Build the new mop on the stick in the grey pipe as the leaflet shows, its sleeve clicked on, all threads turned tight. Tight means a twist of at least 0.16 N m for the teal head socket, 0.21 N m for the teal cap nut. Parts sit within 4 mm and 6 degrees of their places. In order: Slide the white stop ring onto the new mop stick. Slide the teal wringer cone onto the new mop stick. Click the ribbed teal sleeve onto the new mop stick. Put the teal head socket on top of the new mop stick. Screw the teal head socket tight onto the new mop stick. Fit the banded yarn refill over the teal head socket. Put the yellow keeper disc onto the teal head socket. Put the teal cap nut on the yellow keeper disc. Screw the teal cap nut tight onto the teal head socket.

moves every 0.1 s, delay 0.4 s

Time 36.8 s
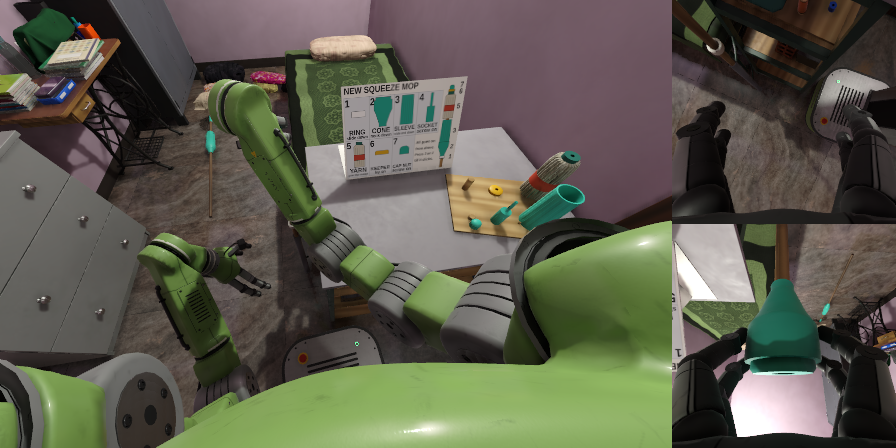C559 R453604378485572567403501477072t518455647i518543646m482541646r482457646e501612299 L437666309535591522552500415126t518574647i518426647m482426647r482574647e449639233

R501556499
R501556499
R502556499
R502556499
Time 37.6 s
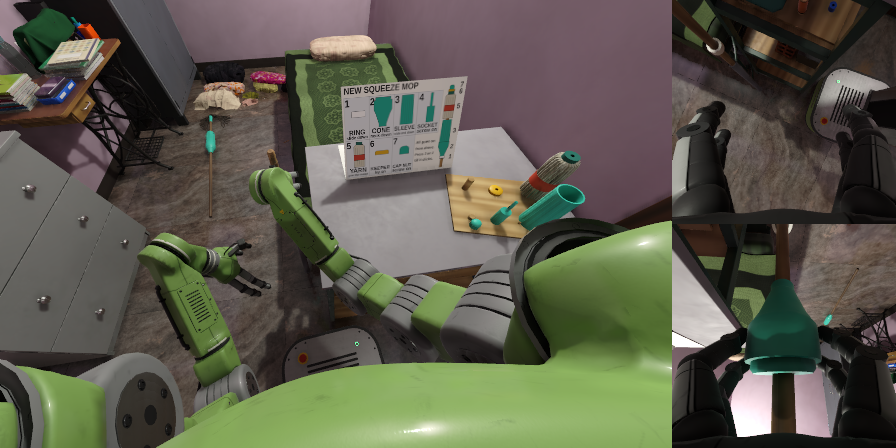C559 R453651378485572567403501478072t518455647i518543646m482541646r482457646e514633286 L437666309535591522553500415126t518574647i518426647m482426647r482574647e449639233

R501545499
R501535499
R501524499
R502517499
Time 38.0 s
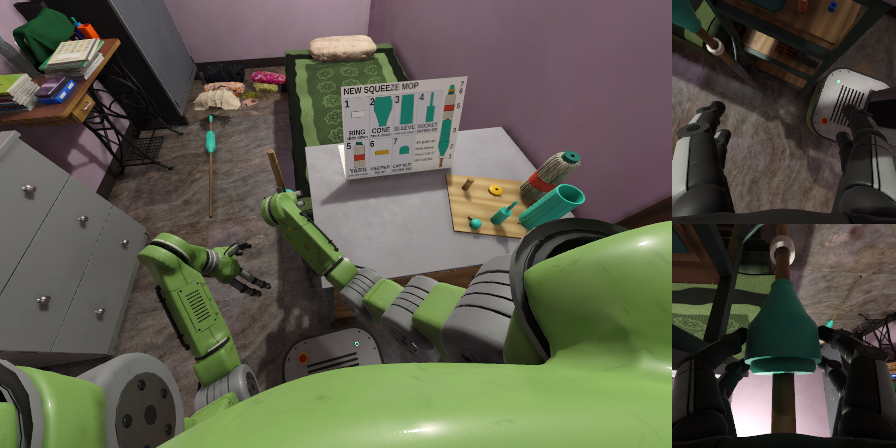C559 R453674378485572567403501478072t518455647i518543646m482541646r482457646e518637282 L437666309535591522553501415126t518574647i518426647m482426647r482574647e449639233

R501508499
R501502499
hold
hold
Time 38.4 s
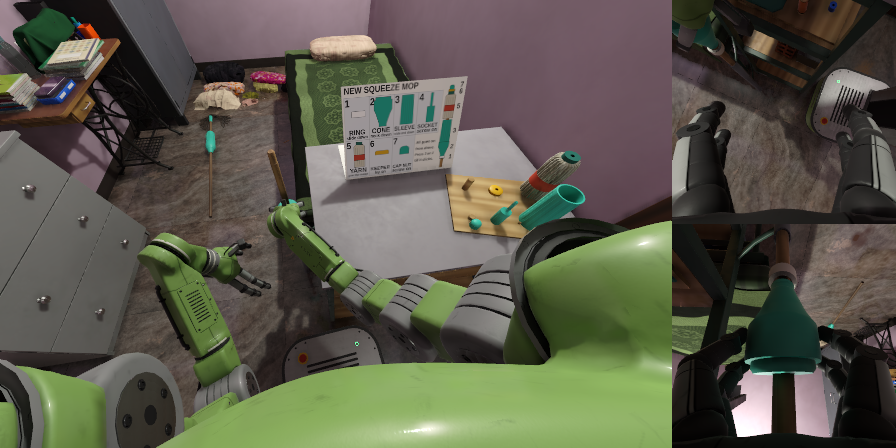C559 R453688378485572568403501478072t518455647i518543646m482541646r482457646e518638282 L437666309535591522553500415126t518574647i518426647m482426647r482574647e449639233

Rt500509500i500486499m500487499r500514499
Rt500499500i500500501m500499500r500500501
Ri500501500m500501500r500499500
Rt500499500i500501500m500501500r500499500
Rt500498500i500502500m500501500r500499500
Rt500497500i500502500m500502500r500498500
Rt500492500i500509500m500511500r500491500
Rt500492500i500510500m500514500r500490500
Rm500510500
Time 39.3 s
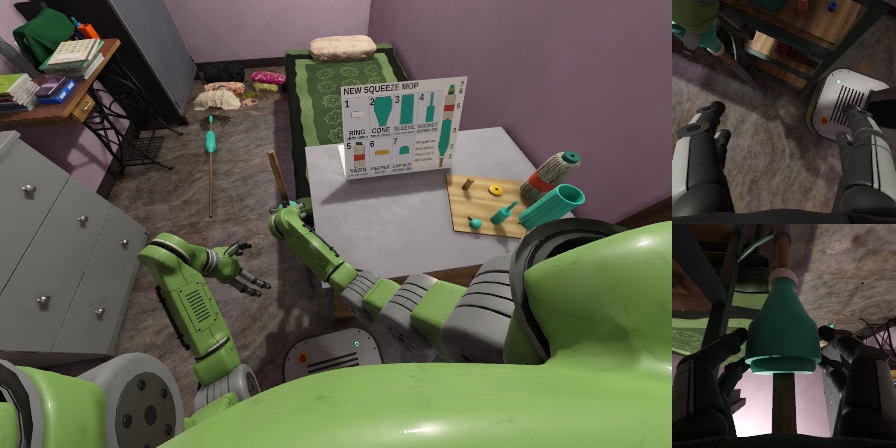C559 R453690378485572568403501477076t518453647i518545647m482544647r482455647e518638282 L437666309535591522552500415126t518574647i518426647m482426647r482574647e449639233

Rt500498500
hold
hold
hold
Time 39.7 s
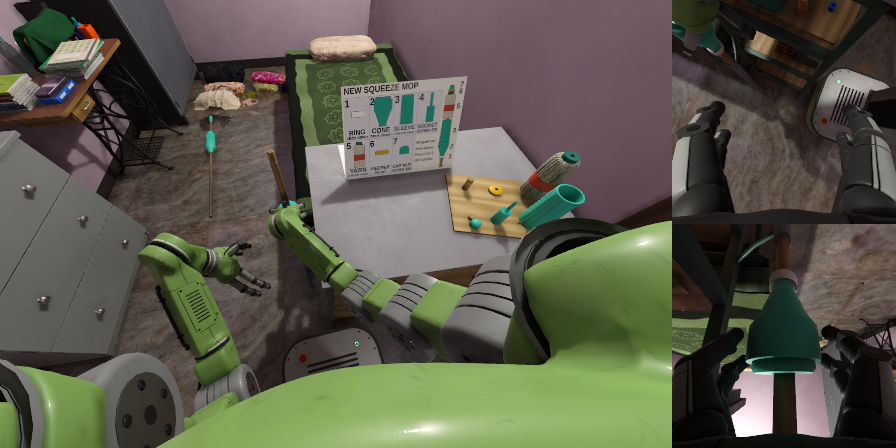C559 R453690378485572567403501477087t518448647i518550647m482550647r482450647e518638282 L437666309535591522552500415126t518574647i518426647m482426647r482574647e449639233

hold
hold
R501499499
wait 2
R502493494
R504484485
R506473475
R508464467
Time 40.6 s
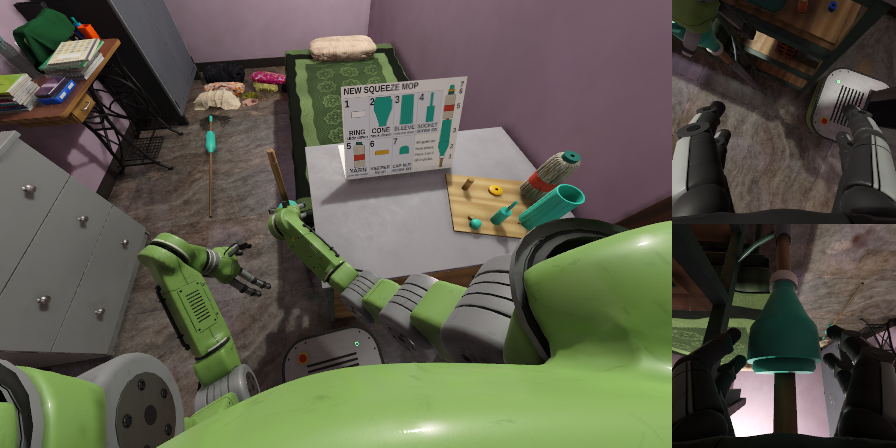C559 R453690378485572568403501477096t518444647i518556647m482556647r482444647e518638282 L437666309535591522552500415126t518574647i518426647m482426647r482574647e449639233

R509459462
R509457461
R504452467500499500500
R496445477501497502500
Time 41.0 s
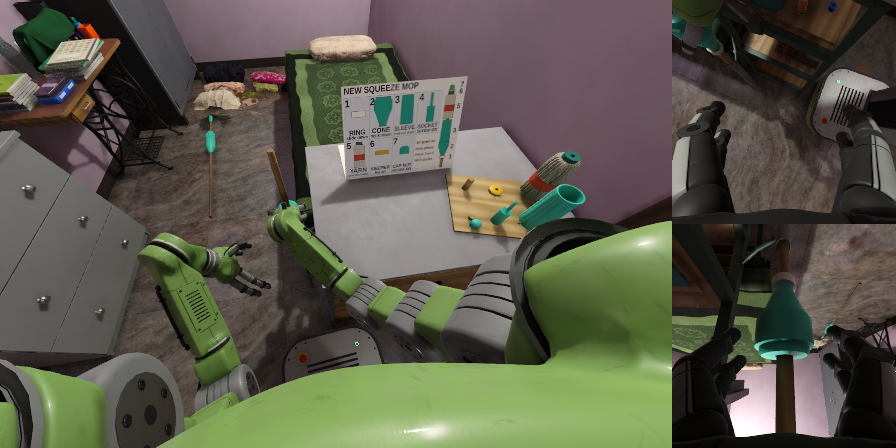C559 R455682370485572568403501477096t518444647i518556647m482556647r482444647e521640278 L437666309535591522552500415126t518574647i518426647m482426647r482574647e449639233

R496441491501496503500
R505440503501497503500
R520446513500500502500
R537458521500504501500
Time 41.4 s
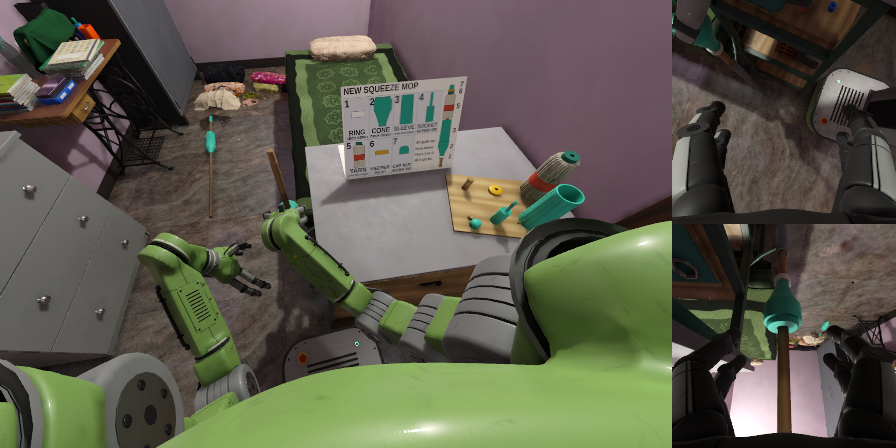C559 R457664357483572568403500476096t518444647i518556647m482556647r482444647e526642270 L437666310535591522552500415126t518574647i518426647m482426647r482574647e449639233

R551472525499507501500
R557482525499510500500e509500511
R560489523499511499500e511501509
R561494521499512499500e512501507
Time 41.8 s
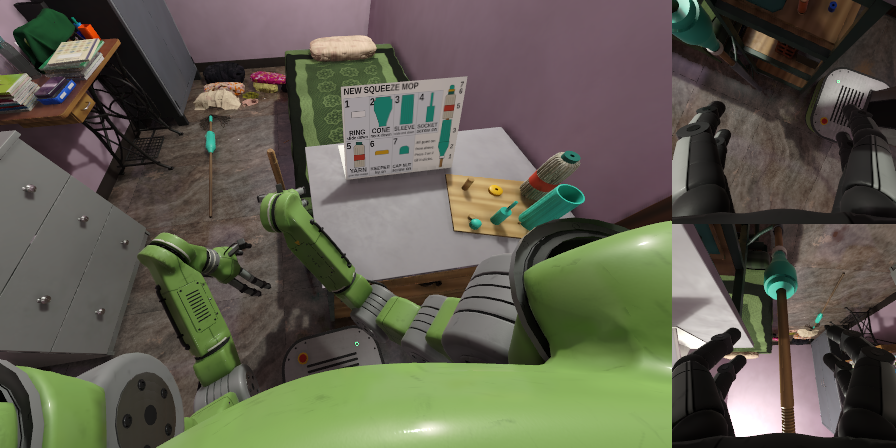C559 R461641359479570568404497473096t518444647i518556647m482556647r482444647e524639273 L437666310535591522552500415126t518574647i518426647m482426647r482574647e449639233

R563497518498512499500e514500505
R564499515498512499500e515500503
R564500511498513498500e515501502
R564502508498513498500e514501500
